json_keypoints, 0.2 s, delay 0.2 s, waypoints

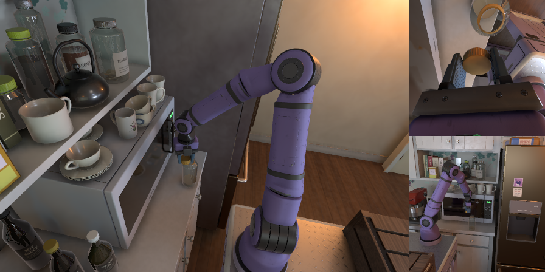R 580 -340 206, 0 0 -100, -92 -40 0, 43. Camera 424 334 866, 10 -79 -61, -98 -18 8
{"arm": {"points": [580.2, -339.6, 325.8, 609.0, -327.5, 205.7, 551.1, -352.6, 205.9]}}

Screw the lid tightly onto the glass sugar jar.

{"arm": {"points": [567.7, -384.9, 316.4, 585.0, -365.0, 196.3, 549.8, -405.0, 196.5]}}
